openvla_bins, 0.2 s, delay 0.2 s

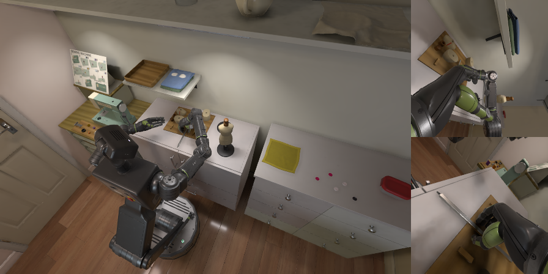R -152 -44 1456, 8 58 81, -98 -8 16, 31, tips 15 24 124, 21 69 125, 4 70 125, -12 71 122, -27 73 109. L -305 -94 1232, 94 5 -33, -31 49 -82, 96, tips 15 12 123, 21 -106 124, 4 -106 125, -13 -107 122, -28 -104 102. Base. Camera 1147, -7 -60 -80

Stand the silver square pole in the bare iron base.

128 130 131 128 128 128 81 128 128 128 128 128 128 128 128 128 128 128 128 128 128 128 128 128 128 128 128 128 255 128 128 128 128 128 128 128 128 128 128 128 128 128 128 128 128 128 128
